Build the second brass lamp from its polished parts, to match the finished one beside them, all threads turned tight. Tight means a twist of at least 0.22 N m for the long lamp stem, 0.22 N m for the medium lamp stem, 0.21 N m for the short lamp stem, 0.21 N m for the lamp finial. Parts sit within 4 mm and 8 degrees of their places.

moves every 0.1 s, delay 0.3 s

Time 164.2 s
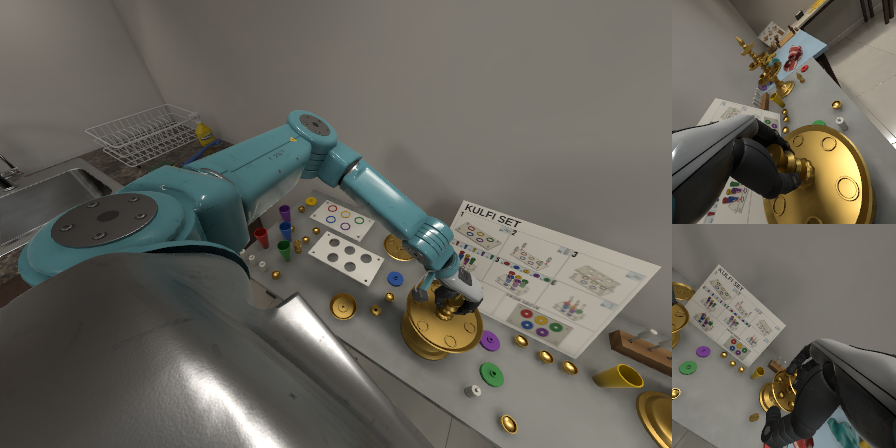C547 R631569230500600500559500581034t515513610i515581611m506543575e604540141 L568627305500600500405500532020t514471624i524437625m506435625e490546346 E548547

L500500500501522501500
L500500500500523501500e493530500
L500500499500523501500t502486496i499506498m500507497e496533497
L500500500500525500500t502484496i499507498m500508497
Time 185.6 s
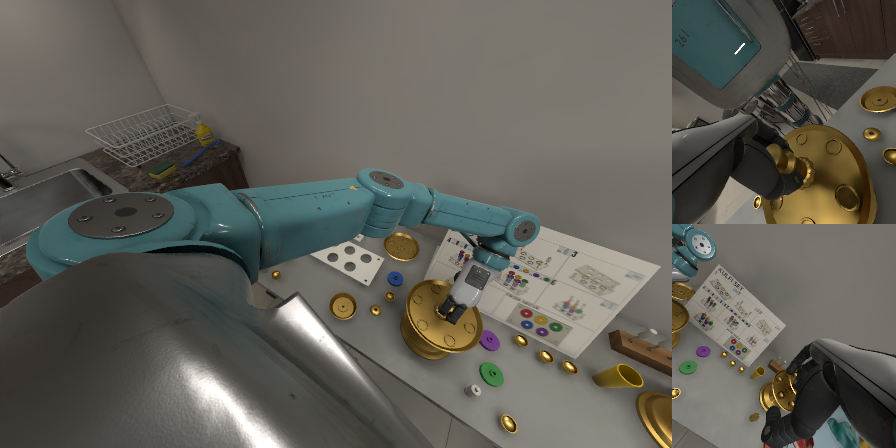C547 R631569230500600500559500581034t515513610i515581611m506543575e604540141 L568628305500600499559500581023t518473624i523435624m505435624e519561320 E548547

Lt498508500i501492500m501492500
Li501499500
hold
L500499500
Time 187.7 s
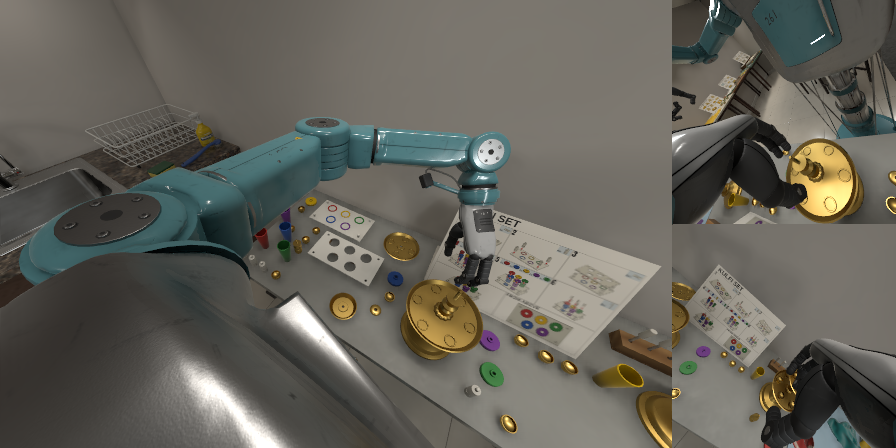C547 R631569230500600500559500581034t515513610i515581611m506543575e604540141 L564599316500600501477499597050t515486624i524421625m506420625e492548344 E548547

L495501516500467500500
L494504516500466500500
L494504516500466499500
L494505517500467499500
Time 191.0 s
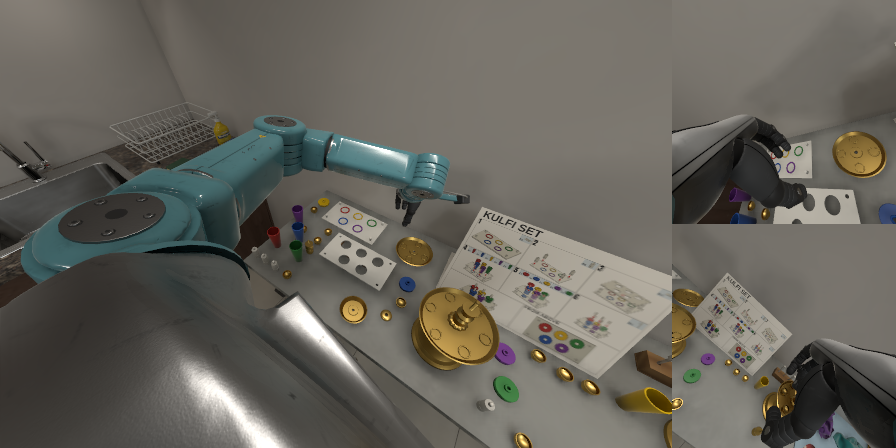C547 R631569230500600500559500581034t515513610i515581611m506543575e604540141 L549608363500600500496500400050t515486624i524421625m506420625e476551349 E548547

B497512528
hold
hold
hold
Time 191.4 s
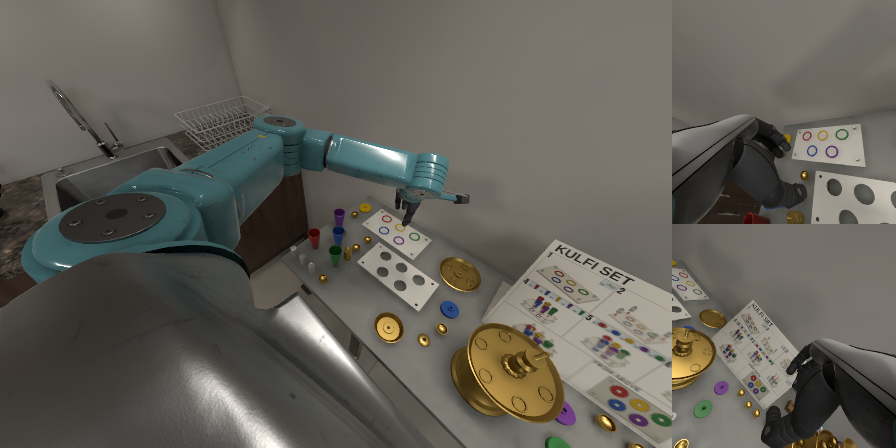C547 R631569229500600500559500581034t515513610i515581611m506543575e605541141 L549608362501600500496500400050t515486624i524421625m506420625e475551349 E548547

hold
hold
hold
hold
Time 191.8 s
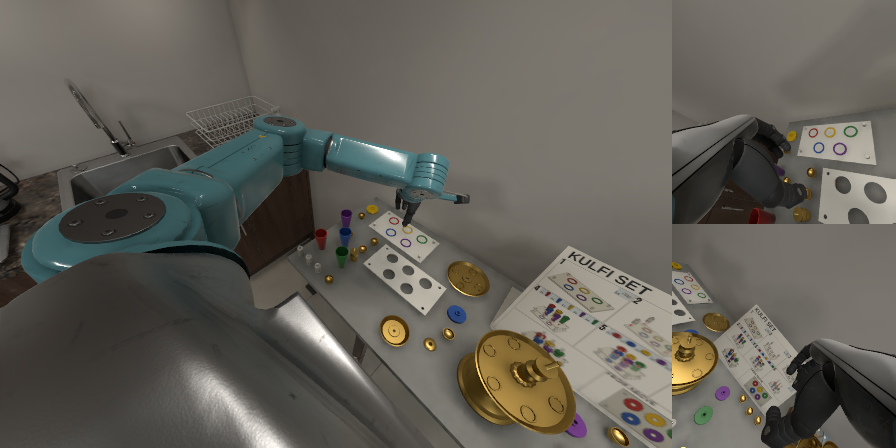C547 R631569230500600500559500581034t515513610i515581611m506543575e604540141 L549608363500600500496500400050t515486624i524421625m506420625e476551349 E548547

hold
R500502500 L500502500e500508499
R500507501e501508500 L500508500e499520498
R500514500e501515501 L500515500e498531498
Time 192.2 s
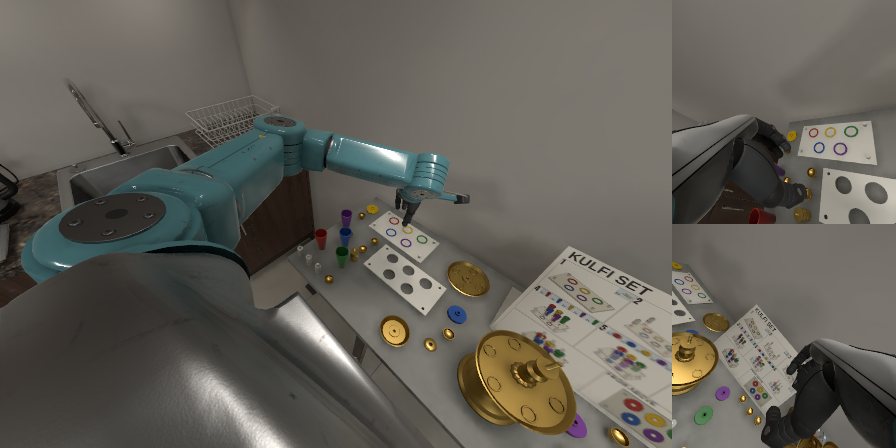C547 R631569230500600500559500581034t515513610i515581611m506543575e604540141 L549608363500600500496500400050t515486624i524421625m506420625e476551349 E548547

R500520500e501520500 L500520500e499537498
R501525500e500520499 L501525500e499540498
R500527501e500520499 L500527500e500541497
R500524501e500519499 L500524500e500537498
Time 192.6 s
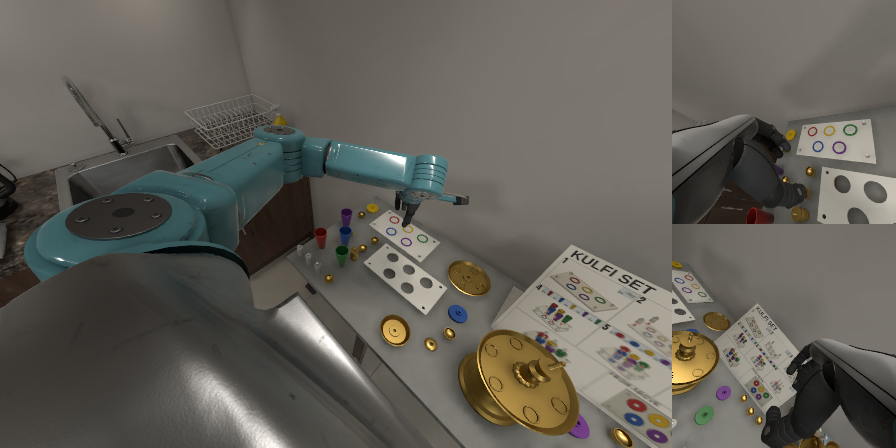C547 R630570229500600500559500581034t515513610i515581611m506543575e603541140 L548609362500600500496500400050t515486624i524421625m506420625e474557348 E548547

R500521500e501518500 L500521500e501532499
R500521499e500518500 L501521500e501531499
R500521500e500517499 L500522500e501531499
R500521500e501516500 L500522500e501531499
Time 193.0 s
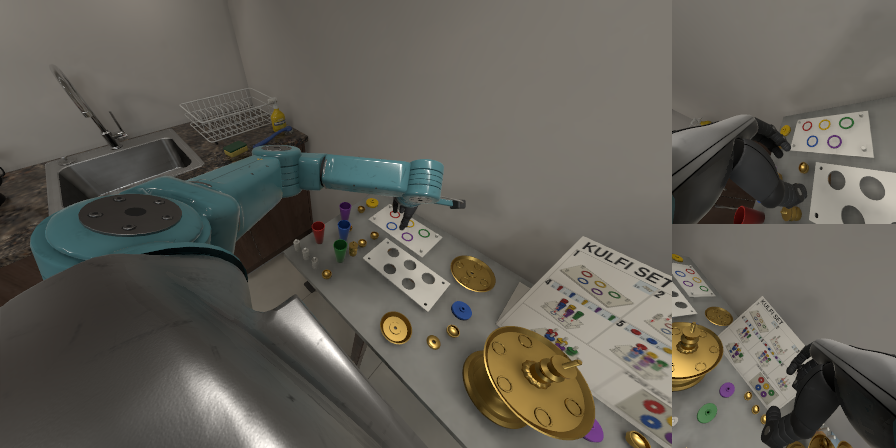C547 R629571228500600500559500581034t515513610i515581611m506543575e602540138 L547610360500600500496500400050t515486624i524421625m506420625e473564345 E548547

R500520500e500515499 L500521500e501531499
R500521500e500514499 L500520500e501530499
R500519500e500514500 L500519500e502529499
R500521500e500513499 L500521500e502532499
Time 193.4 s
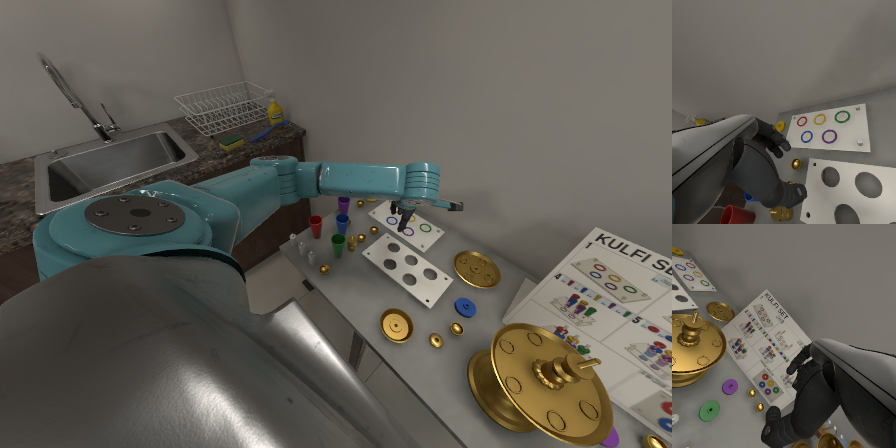C547 R627571226500600500559500581034t515513610i515581611m506543575e600538136 L545611359500600500496500400050t515486624i524421625m506420625e471568343 E548547

R500522500e499512499 L500522500e502535497
R500520500e498510498 L500520500e502534497
R499517499e498509499 L500516500e503533497
R500512499e498508499 L500512500e504531497
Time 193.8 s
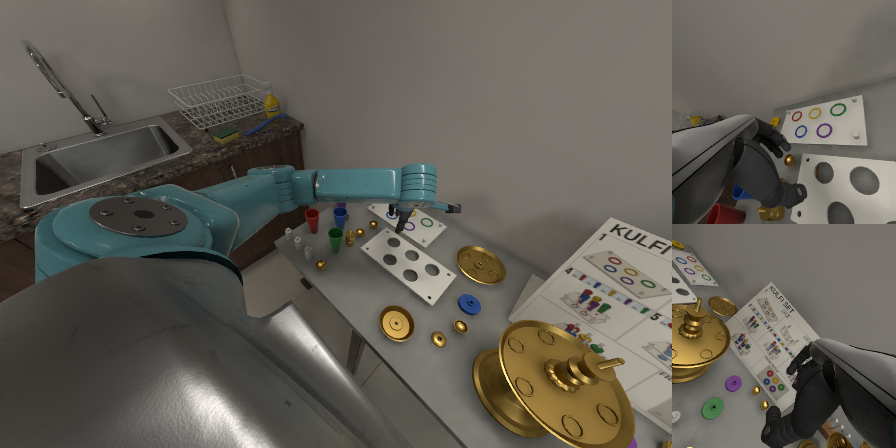C547 R625571224500600500559500581034t515513610i515581611m506543575e598535134 L543610357500600500496500400050t515486624i524421625m506420625e470574341 E548547

R500505500e498503499 Le504523495
hold
hold
L499501500
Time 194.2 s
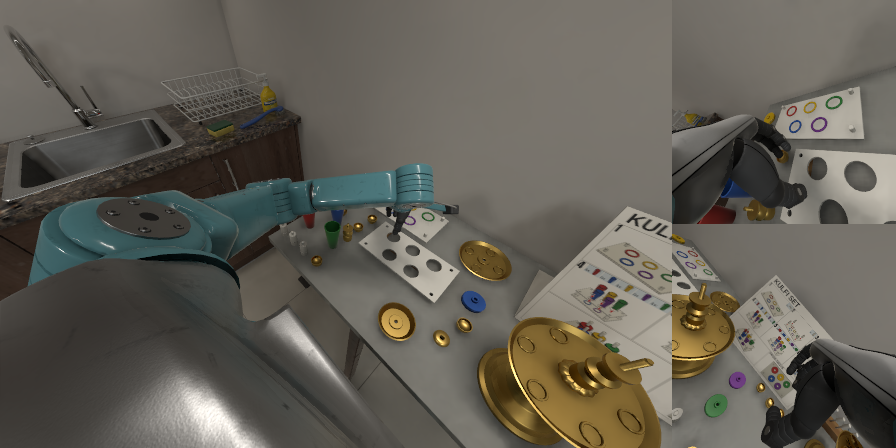C547 R623569222500600500559500581034t515513610i515581611m506543575e595530131 L541608355500600500496500400050t515486624i524421625m506420625e469578338 E548547

hold
R500501500 Lt500498500i500501500m500501500
L498501504t500497500
L496502511t501490499i499504500m500504499
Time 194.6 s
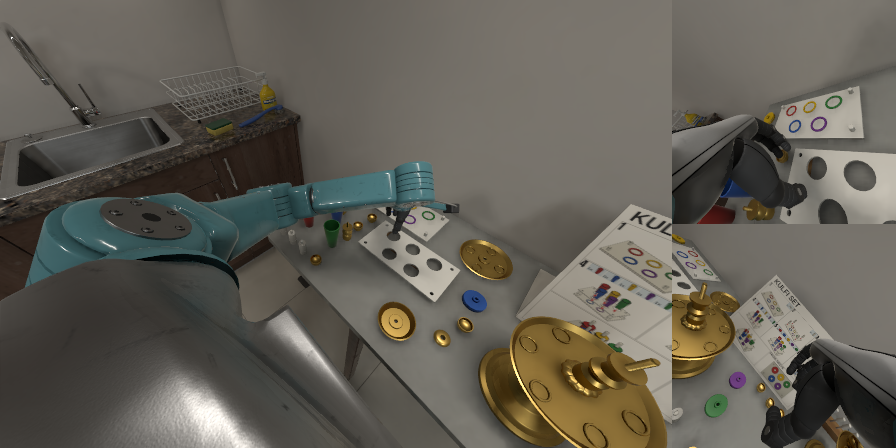C547 R623569222500600500559500581034t515513610i515581611m506543575e595529131 L541608355500600500496500400050t515486624i524421625m506420625e469578337 E548547

L493504523t500497500i500503500m500503500
L489505535t500493500i499504500m500504500
L485506544t499503501i500500501m501500501
L483508549i500499500
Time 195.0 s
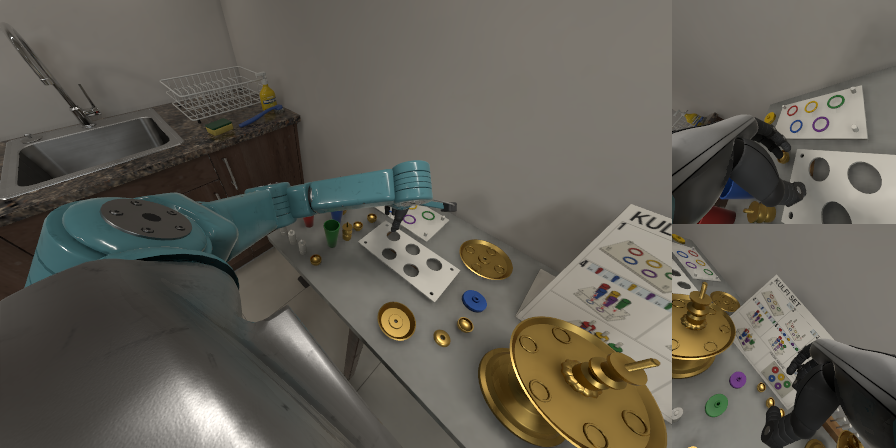C547 R623569222500600500559500581034t515513610i515581611m506543575e594529131 L540608358500600500496500400042t516480624i524423625m506423625e467578338 E548547

L483509551m500499500
L483509551501500500500
L483509551
L483509550
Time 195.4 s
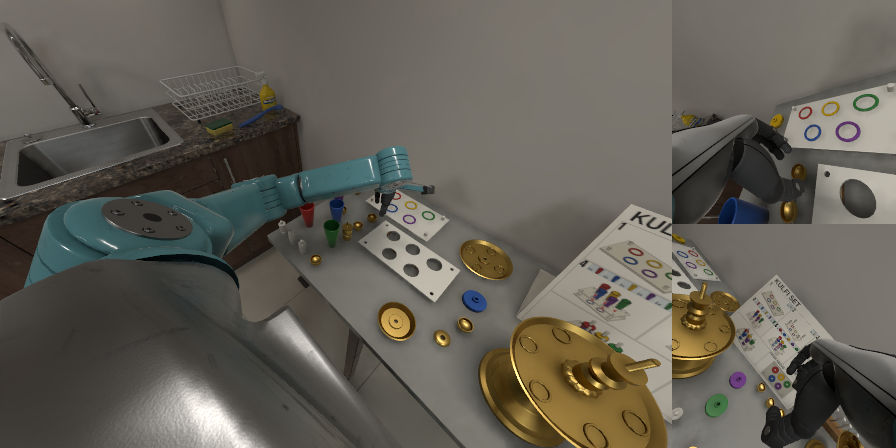C547 R623569222500600500559500581034t515513610i515581611m506543575e594529131 L533612380500600499496499400043t515482624i524424625m507424625e460574340 E548547

L484509548
L485509545
L489508535
L493505522501500500500
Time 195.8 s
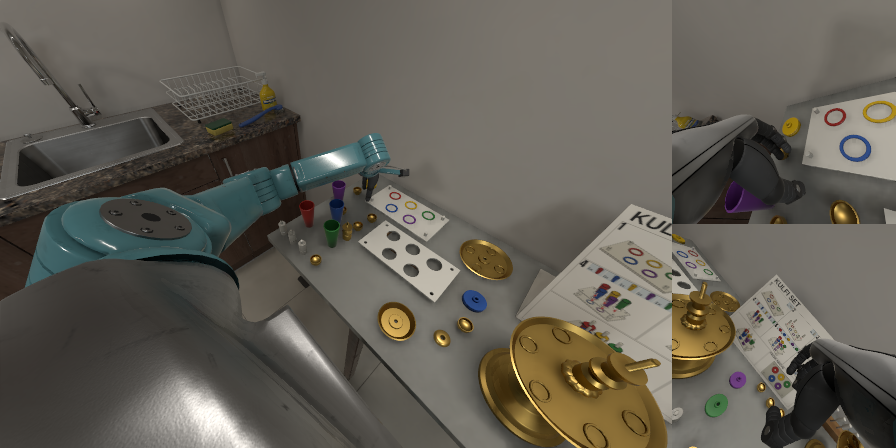C547 R623569222500600500559500581034t515513610i515581611m506543575e594529131 L525616402500600499496499400043t515482624i524424625m506424625e460572342 E548547

L497502511
hold
hold
hold
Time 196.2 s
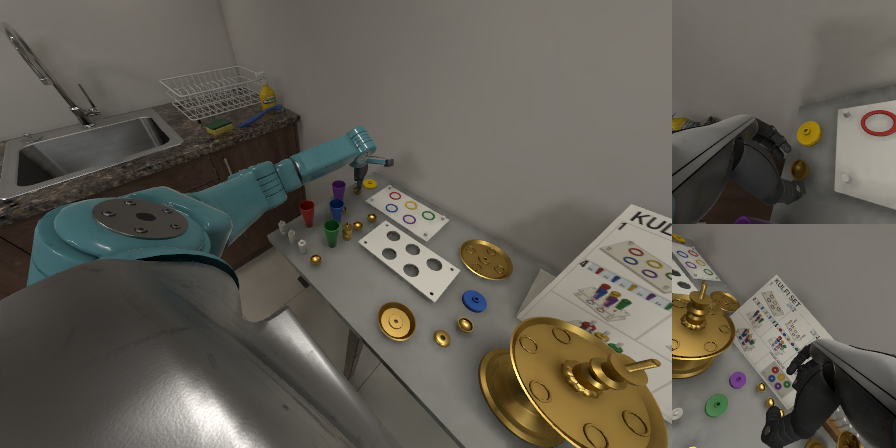C547 R623569222500600500559500581034t515513610i515581611m506543575e594529131 L521618412500600500496500400043t515482624i524424625m506424625e463570342 E548547

L500501500
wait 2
L500504500
L501510499
L501516499e502502499
